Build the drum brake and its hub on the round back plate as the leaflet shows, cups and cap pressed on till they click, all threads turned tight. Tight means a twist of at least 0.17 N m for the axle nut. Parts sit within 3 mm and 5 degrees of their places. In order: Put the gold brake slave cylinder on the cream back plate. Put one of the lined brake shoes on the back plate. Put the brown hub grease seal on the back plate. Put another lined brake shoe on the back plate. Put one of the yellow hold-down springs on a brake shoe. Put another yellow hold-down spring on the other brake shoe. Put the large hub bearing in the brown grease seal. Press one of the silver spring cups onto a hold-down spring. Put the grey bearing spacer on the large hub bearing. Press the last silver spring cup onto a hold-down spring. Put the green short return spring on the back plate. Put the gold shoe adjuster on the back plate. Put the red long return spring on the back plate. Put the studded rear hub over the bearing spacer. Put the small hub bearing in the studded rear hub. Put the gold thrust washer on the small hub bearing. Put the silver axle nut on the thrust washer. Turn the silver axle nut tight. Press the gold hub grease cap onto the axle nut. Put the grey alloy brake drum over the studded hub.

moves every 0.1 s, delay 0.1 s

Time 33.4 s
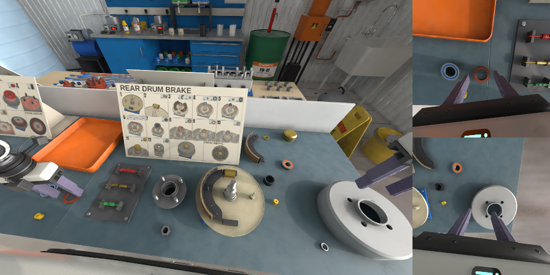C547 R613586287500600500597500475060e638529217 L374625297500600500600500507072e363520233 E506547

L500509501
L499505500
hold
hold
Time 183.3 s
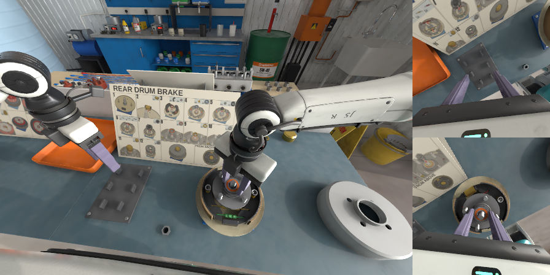C547 R521597294500600500569500428045e594517286 L423587307500600500587500451074e368527258 E506547

hold
hold
R500500500500500500511
hold
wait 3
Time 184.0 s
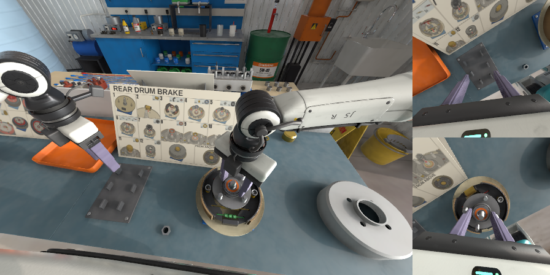C547 R521597294500600500569500428056e594517286 L423587308500600500587500451074e368527258 E506547

hold
R500499500
R500494500
R501487501
R506480508501499499500
R513478517501499498494
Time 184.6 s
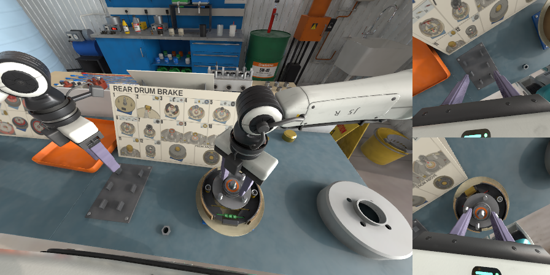C547 R521595294500600500570500428056e595516285 L423587308500600500587500451074e368527258 E506547

R522484529502498498500
R529493538503497498500
R533500543503498497500
R533504544503498497500
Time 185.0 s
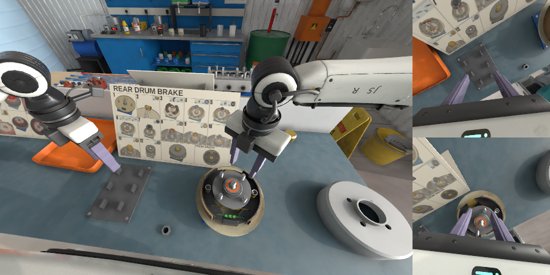C547 R530588306502600503572500430051e600514282 L423587308500600500587500451074e368527258 E506547

R532507544503498497500e508504496
R533509543503498497500e504503498
R532509543504497497500
R532510544504497497500
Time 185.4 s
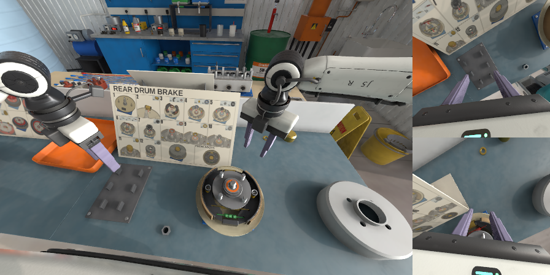C547 R544590325506600506574500433050e603516280 L423587308500600500587500451074e368527258 E506547

R532511544504498497500
R531512543504498497500
R531513543504497497500
R531515542504497497500
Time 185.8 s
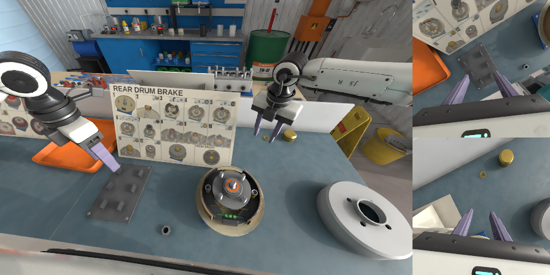C547 R558595344510599511576500435050e602520282 L423587308500600500587500451074e368527258 E506547

R530518541504498497500
R529521541504498497500
R526526539505497498500
R523531534505497498500
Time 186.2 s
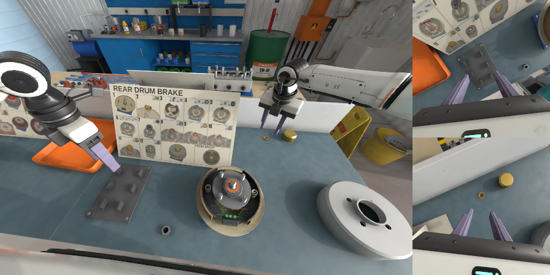C547 R572603362513598516579499438050e597526285 L423587308500600500587500451074e368527258 E506547

R517533525504498497500
R509531516503498498500
R503524508
R500516503502500499500
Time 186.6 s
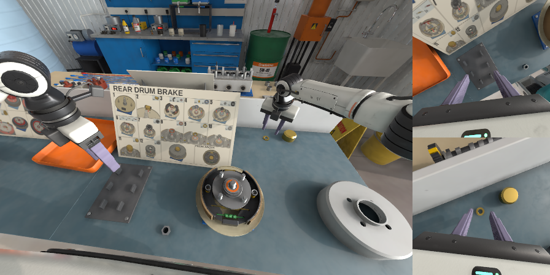C547 R580616373515597520581500441050e591535289 L423587308500600500587500451074e368527257 E506547

R500508501
R499504500
hold
hold
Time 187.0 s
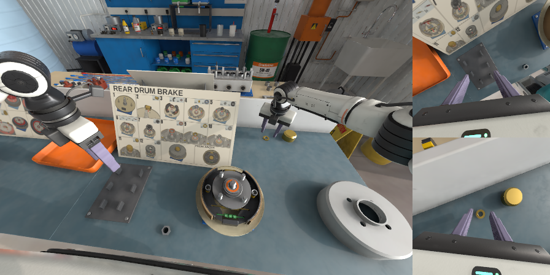C547 R580621374516596522581500441050e590538289 L423587308500600500587500451074e368527258 E506547

hold
R499504500
R500508500
R500513500
R500516500
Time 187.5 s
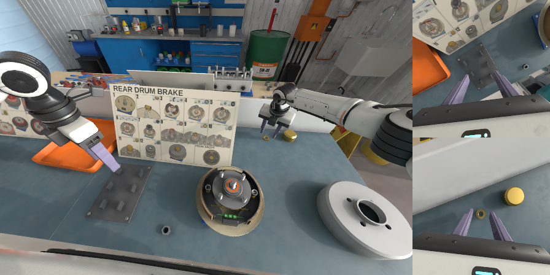C547 R580623374516596522581500441050e590539289 L423587308500600500587500451074e368527258 E506547

R500514500
R500508500
R500504500
hold
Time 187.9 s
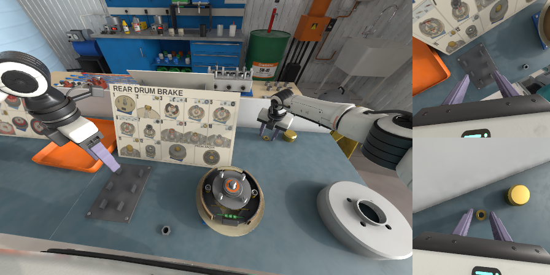C547 R580628374516596522581500441050e588542289 L423587308500600500587500451074e368527258 E506547

hold
R500500500500499500460
R500500500500499500460
R500500500500500500460
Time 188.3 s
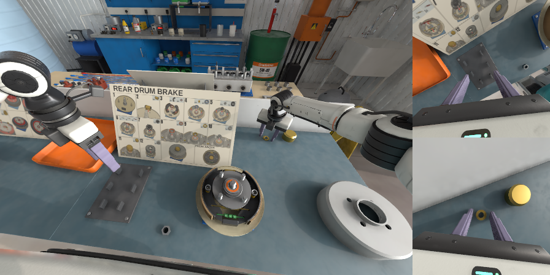C547 R580629374516596522581500442050e588542289 L423587308500600500587500451074e368527258 E506547

hold
hold
R500500500500500500465
R500499500
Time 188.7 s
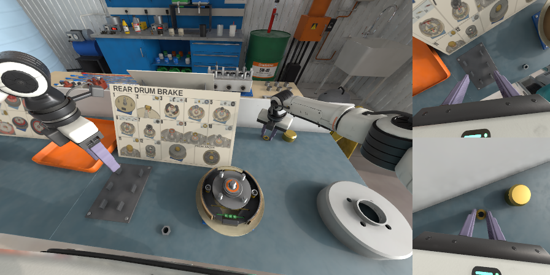C547 R580629374516596522581500442030e588542289 L423587308500600500587500451074e368527258 E506547

R500494500
R500486500
R498477497
R495468494
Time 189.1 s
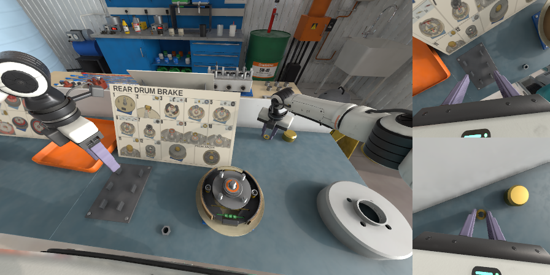C547 R580626374516596522581500442030e589541289 L423587308500600500587500451074e368527258 E506547

R490462487
R485460480e519471491 Le500501500
R481463473e518470489
R477468468e516477489
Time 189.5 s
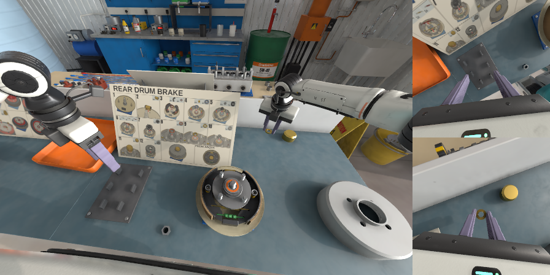C547 R576610368516596523581500442030e596530286 L423588308500600500587500451074e368527258 E506547

R475473465e513482490
R473476464e510483491
R472479463e506483493
R471482461
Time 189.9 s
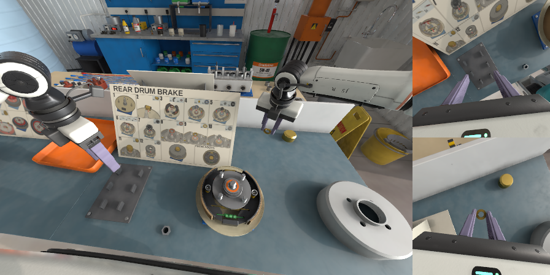C547 R565598354516596523581500442030e603521282 L423588308500600500587500451074e368527258 E506547

R471484460
R470486460
R469487460499500501500
R469488460
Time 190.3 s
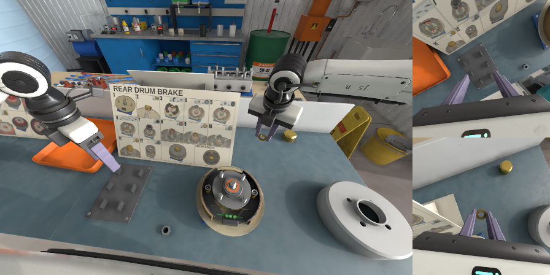C547 R553590337516596523581500442030e604515280 L423587308500600500587500451074e368527258 E506547

R470488460
R470489460
R469489460e482486506
R469491459e479485507
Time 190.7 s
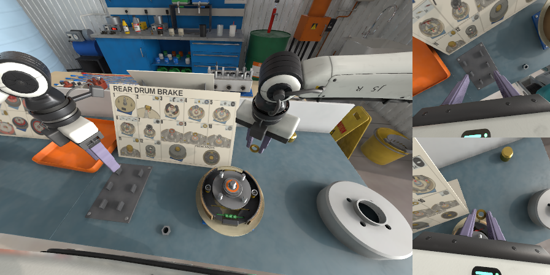C547 R540584319516596523581501442030e600510281 L423587308500600500587500451074e368527258 E506547

R469494459e476488508
R470499461
R475506468
R482513476
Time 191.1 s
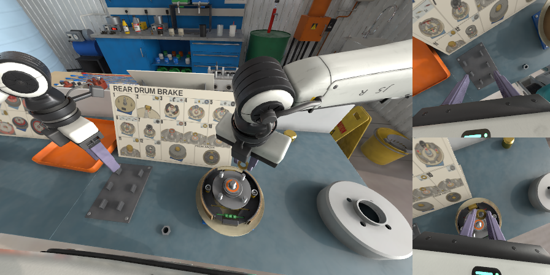C547 R526582301516596523581500442030e590505284 L423587307500600500587500451074e368527258 E506547

R490515486
R496513495
R499508499
hold
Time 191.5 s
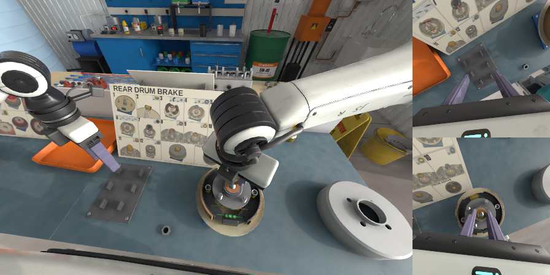C547 R521587295516596523581500442030e583507287 L423587308500600500587500451074e368527258 E506547

hold
hold
R500501500
R500502499
R500503498
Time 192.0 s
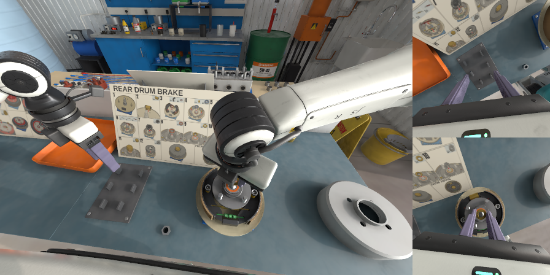C547 R521588295516596522581500442030e583507287 L423587308500600500587500451074e368527258 E506547

R500504499
R500505500
R500505500
R500505500
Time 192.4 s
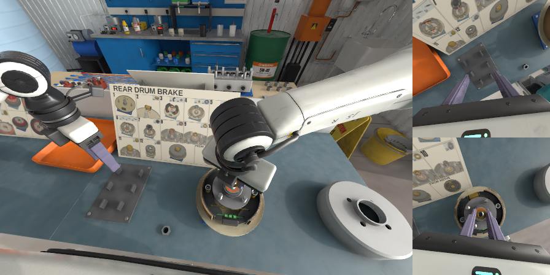C547 R521590294516596522581500442030e583508288 L423587308500600500587500451074e368527258 E506547

R500505500
R500505500
R500505500
R500505500
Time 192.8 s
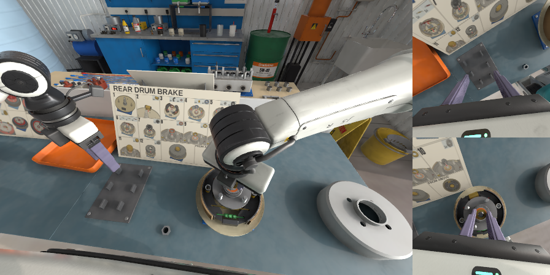C547 R521592294516596522581500442030e583509288 L423587308500600500587500451074e368527258 E506547

R500505500
R500505500
R500505500
R500505500
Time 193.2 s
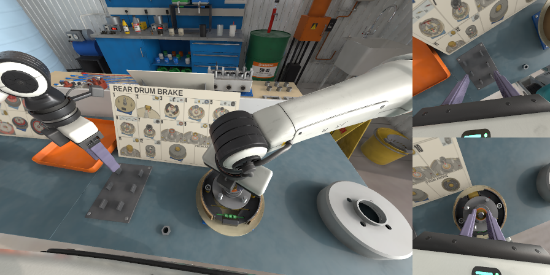C547 R521594294516596522581500442030e583510289 L423587308500600500587500451074e368527258 E506547

R500505500
R500505500
R500506500
R500507500
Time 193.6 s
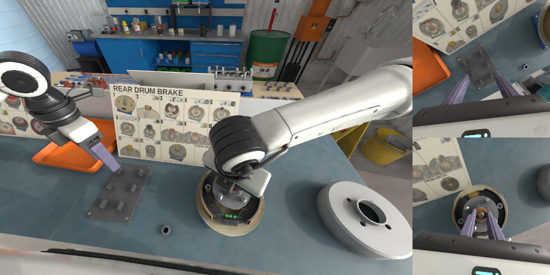C547 R521596294516596523581500442030e582511289 L423587308500600500587500451074e368527258 E506547

R500500500
hold
hold
hold
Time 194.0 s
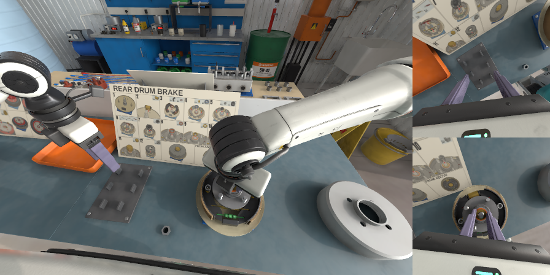C547 R521596294516596522581500442030e582511289 L423587307500600500587500451074e368527258 E506547

hold
hold
R500500500500500500512
hold
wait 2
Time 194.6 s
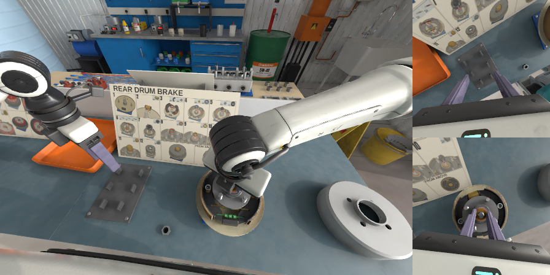C547 R521596294516596522581500442030e582511289 L423587308500600500587500451074e368527258 E506547

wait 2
R500499500 L501500499500500500468
R500494500 L505502496499500500500
R501487501 L510504491499500501500
R506480505 L518506484498500502500
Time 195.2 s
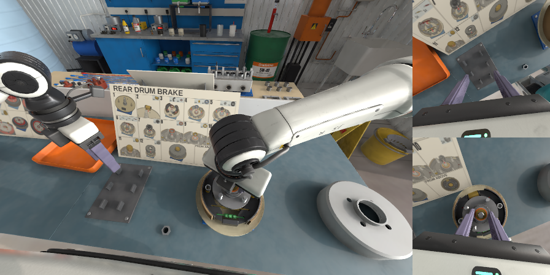C547 R521595294516596522581500442042e583511289 L424588307500600499587500451074e368527258 E506547

R513476511501500499538 L525509477496501502500
R524480521 L532512471495501502500
R534488531501500499500 L537514467494501502500
R538496535501501499500 L539516465494501503500
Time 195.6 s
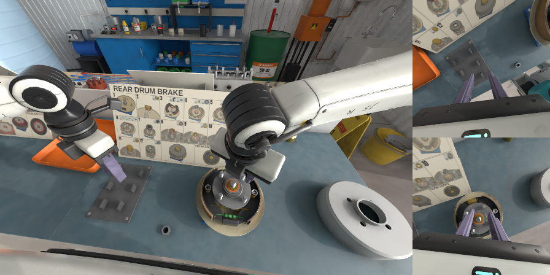C547 R527586299516596523581500442042e590507285 L435592297497600495587500451042e371526265 E506547

R539501535502501499500 L539517465494501503500e528495540
R538503535502500499500 L538519466494500503500
R538504535502500498500 L538520467494500502500
R539505535 L536524468494501502500
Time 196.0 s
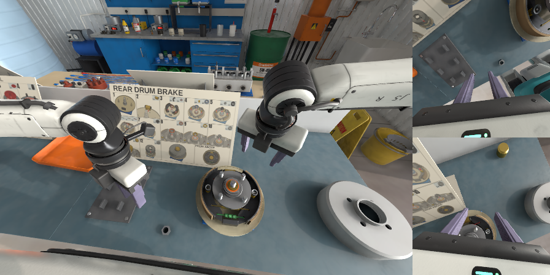C547 R544585315517595525581501442080e604510278 L452599282491599486586501450042e384525283 E506547

R539506535502500499500e517506488 L533528470495501502500
R538507534502500499500e513504490 L526530477495500502500
R538506534502500498500 L517528485496500501500
R538506535 L508522493
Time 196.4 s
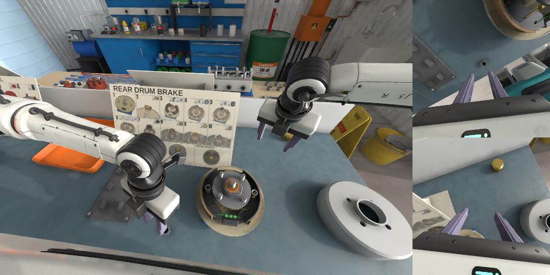C547 R561588330519595527581500441080e611513273 L466611269486597479586501449042e402532298 E506547

R538506535502500499500 L502515498499500500500
R538506535503500499500 L500509500
R538507534
R537508534502500499500
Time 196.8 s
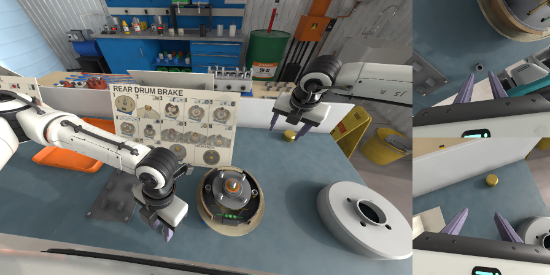C547 R578591345520594528581500442080e614517271 L468618267485596476586501448042e406537300 E506547

R537510535502500499500
R536512535502500498500
R535515534502500498500
R534519532503500499500
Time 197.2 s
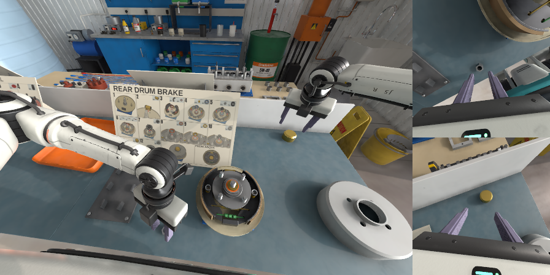C547 R594595361522593530581500442080e613522274 L468618267485596476586500449042e406537300 E506547

R531523530
R523526523502500499500
R514526516502500499500
R506521508502500499500
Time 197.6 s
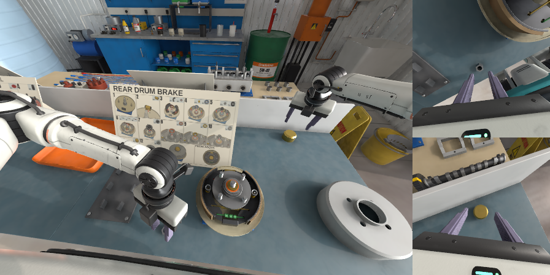C547 R608605373523592532581500441080e607529279 L468618267485596476586500449042e406537300 E506547

R500515503
R499508501
hold
hold
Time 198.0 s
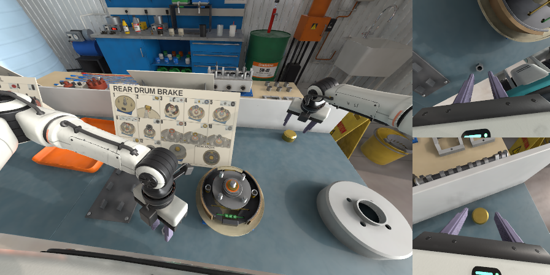C547 R610612375524591533581500442080e606533280 L468618267485596476586500449042e406537300 E506547

hold
R500500500 L500505502
L500511503
L500517503
